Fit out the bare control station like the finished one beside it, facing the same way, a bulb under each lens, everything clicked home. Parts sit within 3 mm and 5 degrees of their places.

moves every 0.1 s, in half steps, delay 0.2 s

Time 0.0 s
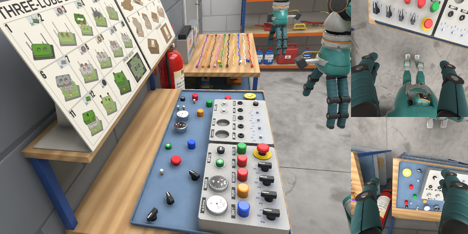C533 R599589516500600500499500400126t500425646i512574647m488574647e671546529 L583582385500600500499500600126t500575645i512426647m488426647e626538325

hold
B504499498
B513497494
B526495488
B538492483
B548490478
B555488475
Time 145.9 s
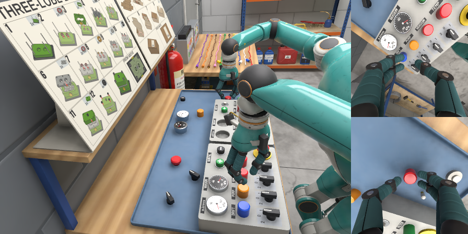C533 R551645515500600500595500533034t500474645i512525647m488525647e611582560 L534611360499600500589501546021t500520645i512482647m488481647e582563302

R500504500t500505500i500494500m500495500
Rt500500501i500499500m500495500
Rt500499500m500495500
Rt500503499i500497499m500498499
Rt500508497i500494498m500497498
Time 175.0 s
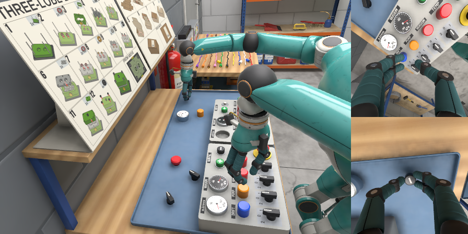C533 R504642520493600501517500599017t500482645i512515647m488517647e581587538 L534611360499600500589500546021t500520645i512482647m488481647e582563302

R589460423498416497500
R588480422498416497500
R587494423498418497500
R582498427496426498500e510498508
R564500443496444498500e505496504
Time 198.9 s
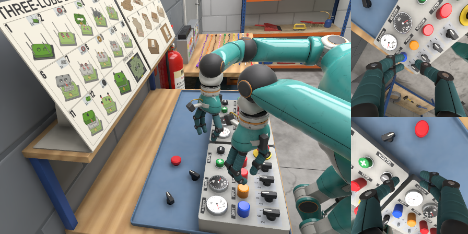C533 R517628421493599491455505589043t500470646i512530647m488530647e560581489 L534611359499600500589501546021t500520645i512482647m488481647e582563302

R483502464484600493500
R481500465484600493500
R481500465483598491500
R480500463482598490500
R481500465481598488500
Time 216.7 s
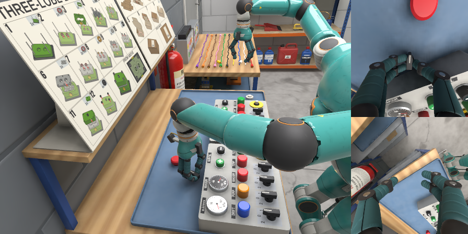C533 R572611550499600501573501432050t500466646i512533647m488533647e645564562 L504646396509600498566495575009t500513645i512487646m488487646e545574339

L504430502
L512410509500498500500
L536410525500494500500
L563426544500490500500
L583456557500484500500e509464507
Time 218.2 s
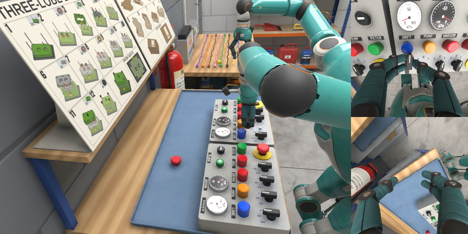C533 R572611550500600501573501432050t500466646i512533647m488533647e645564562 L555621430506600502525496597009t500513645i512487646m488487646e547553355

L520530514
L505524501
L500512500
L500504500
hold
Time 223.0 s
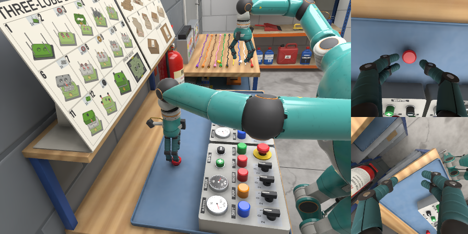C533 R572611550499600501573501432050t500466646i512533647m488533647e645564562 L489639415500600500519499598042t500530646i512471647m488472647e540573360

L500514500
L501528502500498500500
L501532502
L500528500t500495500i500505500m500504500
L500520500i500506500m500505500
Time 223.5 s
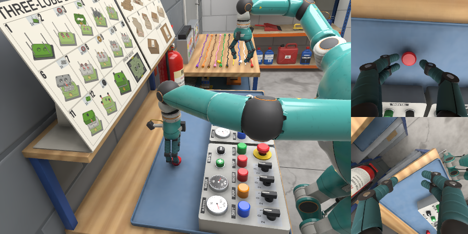C533 R572611550499600501573501432050t500466646i512533647m488533647e645564562 L489642415500600501519499598042t500530646i512471647m488472647e539574360

L500510500t500494500m500505500
Lt500494500i500506500m500505500
Lt500494500i500506500m500505500
L502502499t500499500i500501500m500501500
Lt500495498i500504498m500504499
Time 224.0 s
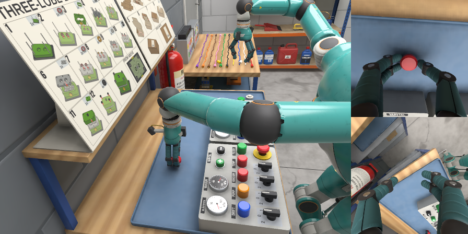C533 R572611550499600501573501432050t500466646i512533647m488533647e645564562 L489646415500600500519500598031t500524646i512476647m488476647e539576360

L500502500t500491496i500507497m500507497
Lt500488495i500509497m500509497
Lt500488496
hold
L501496502
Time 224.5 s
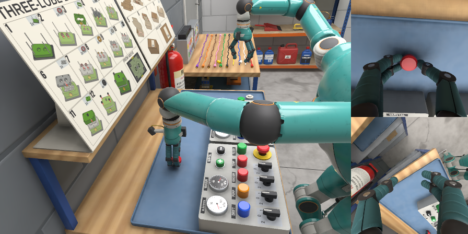C533 R572611550499600501573501432050t500466646i512533647m488533647e645564562 L489646415500600500519500598029t500523645i512477646m488477646e539576360

L508478505
L518454515
L545426536e508450502
L572408557e514436508
L589412570
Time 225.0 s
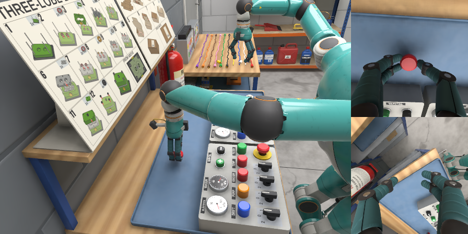C533 R572611550499600501573501432050t500466646i512533647m488533647e645564562 L492639417500600501518499598029t500523645i512477646m488477646e540574360

L595432576500500500500
L597464577
L596488575
L595500576
L596500578e507482559
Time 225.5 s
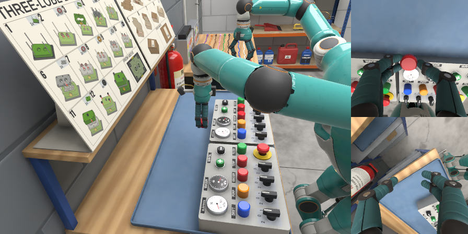C533 R572611550499600501573501432050t500466646i512533647m488533647e645564562 L518622437499600500519500598029t500523645i512477646m488477646e543560365

L596500578e511480561
L595500576e513484569
L595500576
L596502575
L596500575
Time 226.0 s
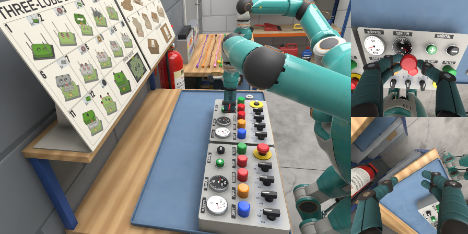C533 R572611550500600501573501432050t500466646i512533647m488533647e645564562 L545622458499600500519500598029t500523645i512477646m488477646e545555381

L594500575
L586500570
L574502561
L546510538
L521518515
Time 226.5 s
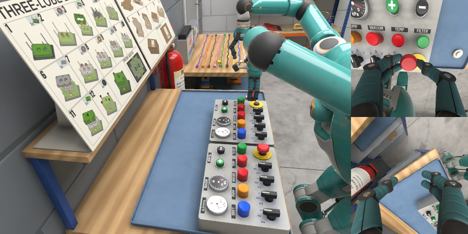C533 R572611550499600501573501432050t500466646i512533647m488533647e645564562 L570622478500600500519500598029t500523645i512477646m488477646e553553403

L505516504e503500505
L500510500
L500504500
hold
hold
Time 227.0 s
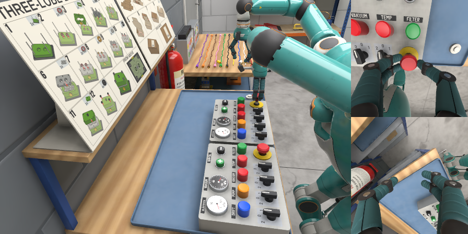C533 R572611550499600501573501432050t500466646i512533647m488533647e645564562 L575626481500600500519500598029t500523645i512477646m488477646e556554410

L502502499
L503502498
L503502498497502499500
hold
L500504500
L499508498
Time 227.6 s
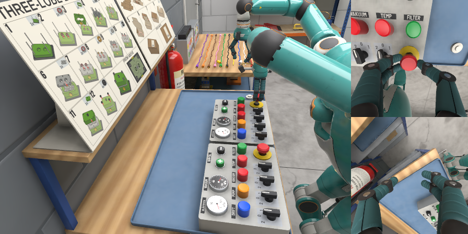C533 R572611550499600501573501432050t500466646i512533647m488533647e645564562 L575626481500600499519501598029t500523645i512477646m488477646e556554410

L502508499
L500506500
hold
L500504500
hold
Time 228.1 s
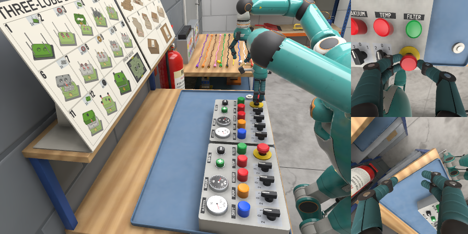C533 R572611550499600501573501432050t500466646i512533647m488533647e645564562 L575627481500600499520501598029t500523645i512477646m488477646e556555410

hold
L500506500t500480493i500516495m500516495
L500510500t500469485i500525490m500525490
L500518500t500465481i500529488m500529488
L500526500t500465481
L499530498t500466482i500529488
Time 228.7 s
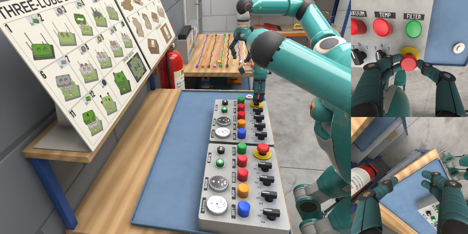C533 R572611550499600501573501432050t500466646i512533647m488533647e645564562 L575628481500600499520501598027t500522645i512478646m488477646e556555410

L499534498t500466482
L499530498
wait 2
Rt500492500i500508500m500508500 L499512498t500482493i500515496m500515496
Rt500483500i500516500m500517500 L499500498t500501500i500501500m500501500
Rt500476500i500524500m500524500 L499498498t500501500i500499500m500499500
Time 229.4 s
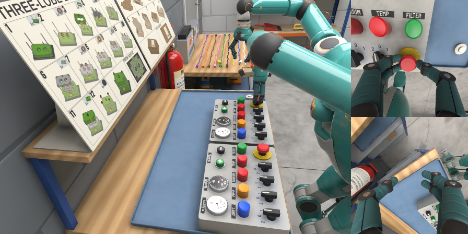C533 R572611550499600501573501432050t500466646i512533647m488533647e645564562 L575630481500600500519500598026t500521644i512477646m488477646e556556411

Rt500476500i500524500m500524500 L499496498t500502500i500497500m500497500
Ri500517499 L499480498t500502500i500496500m500497500
L499456494t500499500i500500499m500500499
L491428470t500508500i500492500m500492500
L487410443t500517500i500484500m500484500
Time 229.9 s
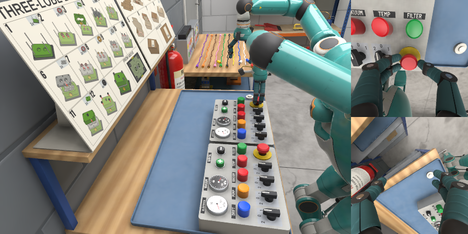C533 R572611550499600501573501432104t500439646i512560647m488560647e645564562 L575628481500600499520501598033t500525645i512475646m488475646e556555410

L480410412t500523501i500478501m500478501
L475424392500500500500i500483500e487452389
L473452385t500511500e486470383
L475480384e484492384
L474496383t500502500e488504383
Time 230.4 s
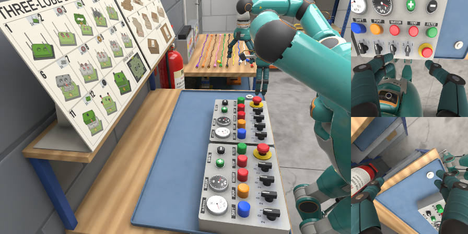C533 R572611550499600501573501432110t500436646i512563646m488563647e645564562 L571606463500600500520500598072t500545646i512456647m488456647e553543390

L472500384i500499500e496510381
L472502384e505516380
L473502385e517516380
L473500385
L473500385500498500500
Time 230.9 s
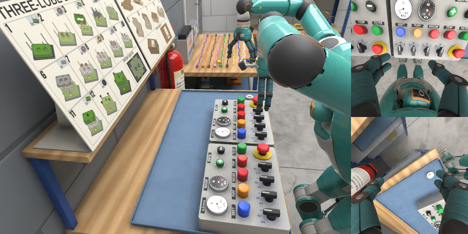C533 R572611550499600501573501432110t500436646i512563646m488563647e645564562 L563604430499600500519500598080t500549645i512452647m488452647e551544356

L474500387
L476500393
L480500416
L486500445e534508459
L495500475
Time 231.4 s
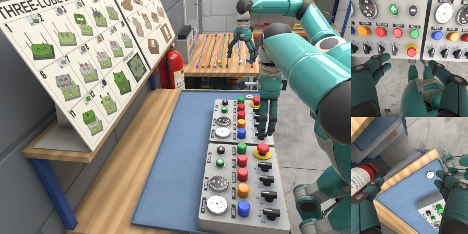C533 R572611550499600501573501432110t500436646i512563646m488563647e645564562 L555604399499600501519499598080t500549646i512452647m488452647e562552324

L499500494
hold
hold
hold
hold
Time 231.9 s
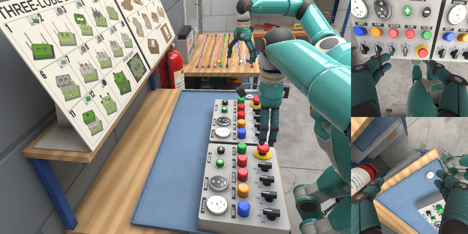C533 R572611550499600501573501432110t500436646i512563646m488563647e645564562 L554604392499600501519500598080t500549646i512452647m488452647e567553318

hold
hold
hold
hold
hold
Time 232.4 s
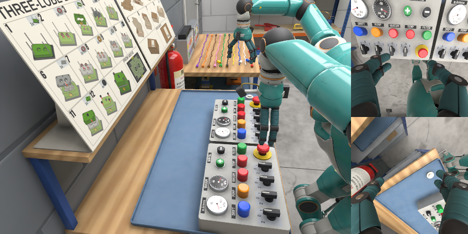C533 R572611550499600501573501432110t500436646i512563646m488563647e645564562 L554604392499600500519500598080t500549646i512452647m488452647e566553318

hold
hold
hold
hold
hold
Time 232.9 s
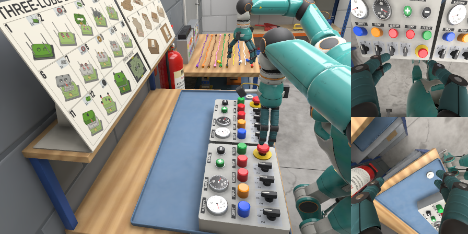C533 R572611550499600501573501432110t500436646i512563646m488563647e645564562 L554604392499600500519500598080t500549646i512452647m488452647e566553318

done
